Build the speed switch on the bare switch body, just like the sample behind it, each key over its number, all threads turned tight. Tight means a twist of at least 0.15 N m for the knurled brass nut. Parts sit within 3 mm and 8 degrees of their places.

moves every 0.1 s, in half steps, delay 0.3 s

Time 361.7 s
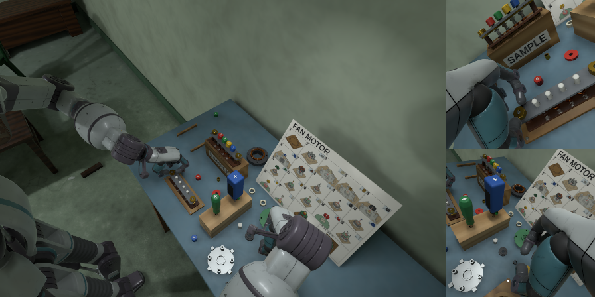C552 R527699326470595490533520592008t524538633i526578636m509554592e464689235 L447737409500600500419500441009t517463633i535423635m509444587e336683468

Lt501493498i501509498
Lt499493499
hold
Lt497494498i502506498
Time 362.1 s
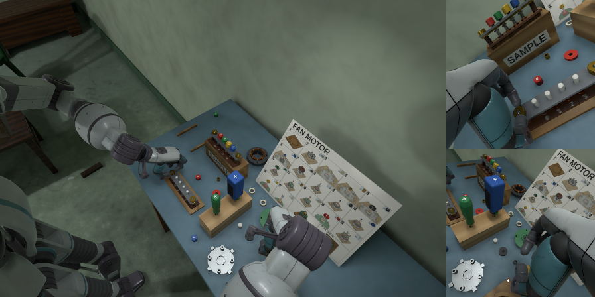C552 R527699326470595490533520592008t524538633i526578636m509554592e464689235 L447737409500600500419500441008t526463632i527425634m509444587e336683468

Lt496494498i503507498
Lt495493498i505507498
Lt494492498i505508497
Lt495491498i504508497
Lt495491498i502508497
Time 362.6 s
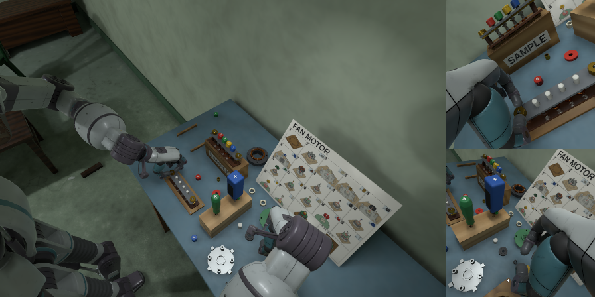C552 R527699326470595490533520592008t524538633i526578636m509554592e464689235 L447737409500600500419500441006t522461633i530426636m509444587e336683468

Li501508497
Lt495497500i503502500
Lt494500500i503498500
Lt494502500i503495500
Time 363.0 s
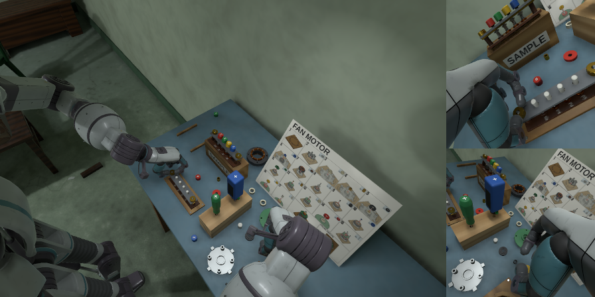C552 R527699325470595490533520592008t524538633i526578636m509554592e464689235 L447737409500600500419500441002t517459633i536429635m509444587e336683468

Lt499504500i500494500
Lt507505500i495494500
Lt513505500i489494500
Lt514504500i488496500
